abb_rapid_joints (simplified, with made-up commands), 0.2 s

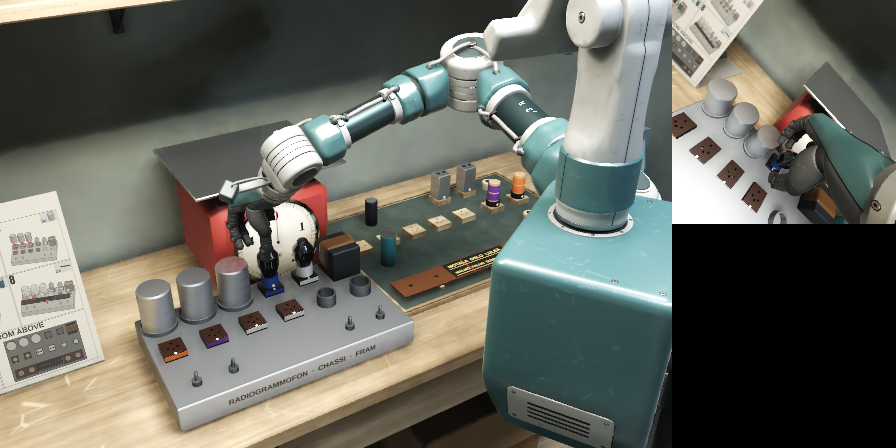R joints 109 40 -114 105 62 -72 89, 598 -131 179, 1 -2 -100, 95 -30 1, 44, tips 15 17 124, 24 76 126, 6 76 125, -10 40 66, -21 39 60. Torso joints 729. Base. Camera -49 640 779, 46 -74 -49, -86 -52 -3
MoveAbsJ [109.0,40.1,-113.8,105.4,61.9,-72.2,89.4], v10, fine, tool0;
g_MoveTo 44.3;
Set_thumb [15.0,16.5,124.5];
Set_index [23.8,75.7,125.6];
Set_middle [6.1,75.9,125.2];
Set_ring [-9.7,40.0,66.3];
Set_little [-21.5,38.9,60.0];
Set_torso [728.6];
Set_base [0.0,0.0,0.0];

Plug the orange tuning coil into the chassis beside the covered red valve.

MoveAbsJ [110.9,50.2,-115.6,115.3,59.6,-72.2,88.3], v300, fine, tool0;
g_MoveTo 40.2;
Set_thumb [15.0,19.9,124.0];
Set_index [23.8,73.9,125.1];
Set_middle [6.1,73.7,124.7];
Set_ring [-9.7,40.0,65.4];
Set_little [-21.4,38.9,59.0];
Set_base [-0.1,0.0,0.0];
